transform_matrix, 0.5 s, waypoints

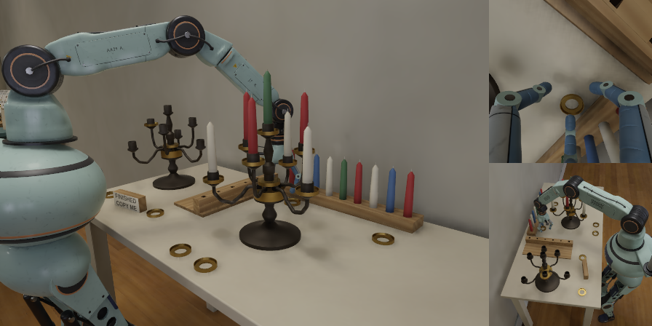R 483 -408 770, -1 0 -100, 98 -19 -1, 67, tips 0 -41 147, 36 21 146, -36 21 146. Base. Camera -542 -919 1172, 82 51 -26, 52 -85 -3
matrix: 0.185 0.983 -0.011 0.483 0.983 -0.185 -0.003 -0.408 -0.005 -0.010 -1.000 0.770; gripper: 0.067; thumb: 0.000 -0.041 0.147; index: 0.036 0.021 0.146; middle: -0.036 0.021 0.146
base: 0.000 0.000 0.000

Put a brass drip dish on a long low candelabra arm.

matrix: 0.183 0.983 -0.009 0.483 0.983 -0.183 -0.006 -0.408 -0.008 -0.008 -1.000 0.762
